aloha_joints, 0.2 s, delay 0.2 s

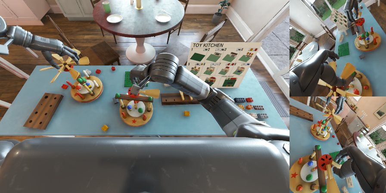R joints 46 17 -56 129 35 -96 35, 342 33 283, 4 3 -100, 72 69 5, 18, tips 15 31 124, 23 63 125, 7 64 125, -9 39 63, -22 40 57. L joints 60 74 -50 92 111 -77 -51, 432 381 333, 1 0 -100, -43 90 0, 74, tips 15 -2 125, 24 -92 126, 6 -92 126, -10 -40 66, -21 -39 60. Torso joints 372. Base. Head 0 62. Camera 57 3 705, 47 0 -88, 0 -100 0
[1.044, 1.300, -0.867, 1.614, 1.933, -1.340, -0.888, 0.77, 0.015, -0.002, 0.125, 0.024, -0.092, 0.126, 0.006, -0.092, 0.126, -0.010, -0.040, 0.066, -0.021, -0.039, 0.060, 0.800, 0.305, -0.972, 2.250, 0.606, -1.668, 0.604, 0.18, 0.015, 0.031, 0.124, 0.023, 0.063, 0.125, 0.007, 0.064, 0.125, -0.009, 0.039, 0.063, -0.022, 0.040, 0.057, 0.372, 0.000, 0.000, 0.000, 0.002, 1.083]

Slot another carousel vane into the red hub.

[1.044, 1.300, -0.867, 1.615, 1.933, -1.339, -0.888, 0.78, 0.015, -0.002, 0.125, 0.024, -0.092, 0.126, 0.006, -0.092, 0.125, -0.010, -0.040, 0.066, -0.021, -0.039, 0.060, 0.849, 0.274, -0.953, 2.213, 0.737, -1.688, 0.528, 0.08, 0.015, 0.035, 0.124, 0.023, 0.057, 0.125, 0.007, 0.056, 0.125, -0.010, 0.040, 0.067, -0.021, 0.039, 0.060, 0.372, 0.000, 0.000, 0.000, 0.002, 1.082]
